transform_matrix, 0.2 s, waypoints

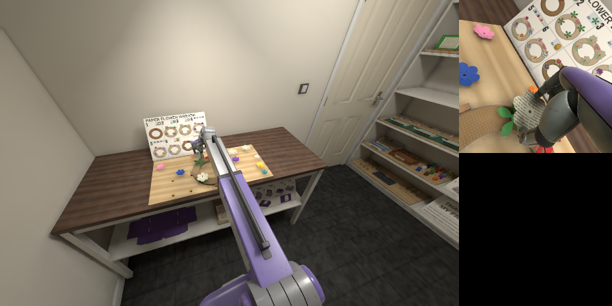R 829 30 107, -1 0 -100, 92 40 -1, 31, tips 15 11 122, 15 79 123, 7 35 84, -8 31 76, -18 31 68. Base. Camera 36 138 735, 72 -30 -62, -38 -92 0
matrix: -0.403 0.915 -0.015 0.829 0.915 0.403 0.003 0.030 0.009 -0.012 -1.000 0.107; gripper: 0.031; thumb: 0.015 0.011 0.122; index: 0.015 0.079 0.123; middle: 0.007 0.035 0.084; ring: -0.008 0.031 0.076; little: -0.018 0.031 0.068
base: 0.000 0.000 0.000

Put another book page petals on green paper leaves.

matrix: -0.402 0.915 -0.019 0.829 0.915 0.403 0.013 0.031 0.019 -0.013 -1.000 0.089; gripper: 0.029; thumb: 0.015 0.012 0.122; index: 0.015 0.077 0.123; middle: 0.006 0.035 0.085; ring: -0.008 0.031 0.075; little: -0.017 0.031 0.068
